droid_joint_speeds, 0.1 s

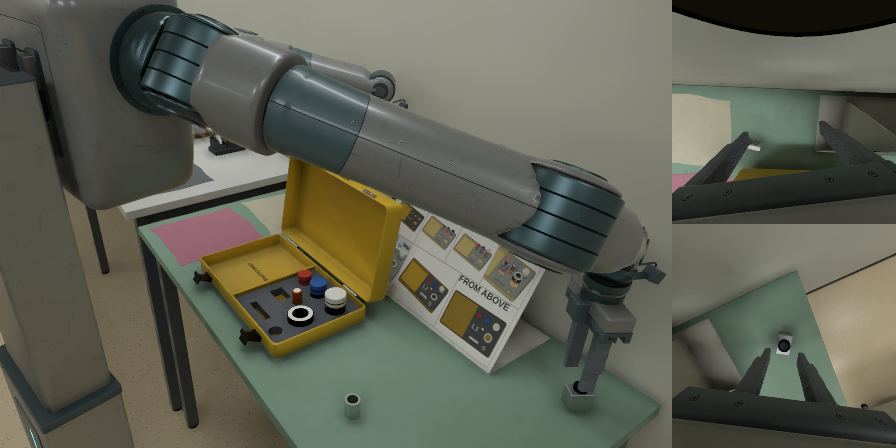R joints 56 68 -83 75 -97 63 -129, 536 -614 82, 0 0 -100, -67 -74 0, 49. L joints 78 8 -95 58 83 -78 52, 723 28 176, 0 0 -100, 0 -100 0, 128. Torso joints 912. Base. Camera -258 -808 743, 62 63 -47, 71 -70 1

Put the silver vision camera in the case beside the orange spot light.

[-0.03, -0.04, 0.00, -0.07, 0.01, -0.04, -0.04, 0.62, 0.00, 0.00, 0.00, 0.01, 0.00, 0.00, 0.01, 0.00, 0.000, 0.000, 0.000, 0.00]
